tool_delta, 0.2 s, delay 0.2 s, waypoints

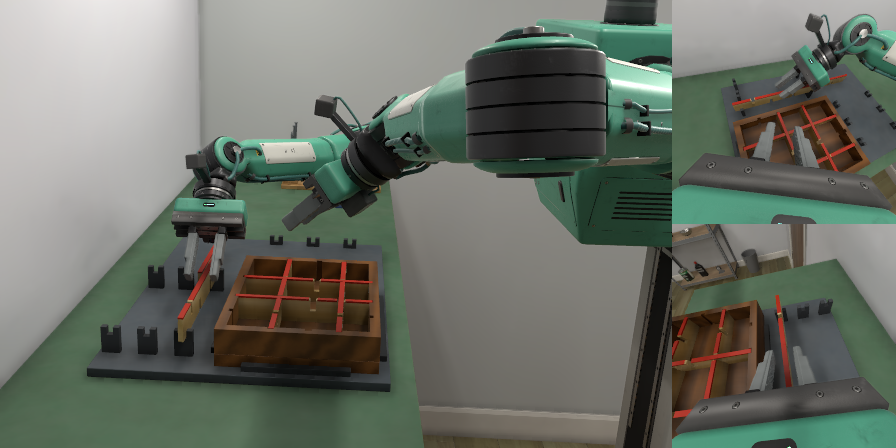R -189 417 1091, -2 64 -76, -100 1 4, 27. L -39 303 1013, -63 67 39, 52 -1 86, 27. Base. Camera 510, 1 29 96, 100 -4 0

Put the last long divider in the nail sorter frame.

R493500509500501499500 L500500501 B500500500
